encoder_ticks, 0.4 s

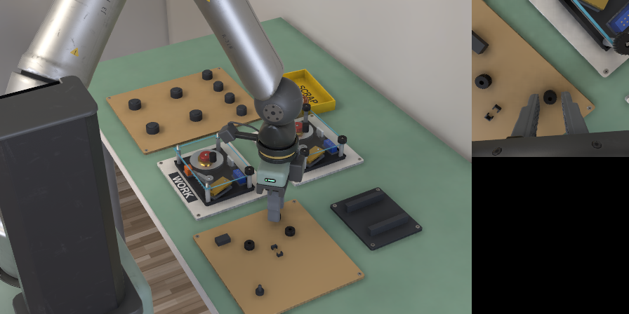R joints 59 39 -36 127 49 29 -2, 41 -396 831, 0 0 -100, 75 -66 0, 27. Torso joints 529. Base. Camera -770 94 1657, 71 -36 -60, -46 -89 -2
2715,2488,1638,3496,2605,2376,2028,27,529,0,0,2048

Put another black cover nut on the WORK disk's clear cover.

2732,2501,1658,3495,2624,2361,2011,27,529,0,0,2048
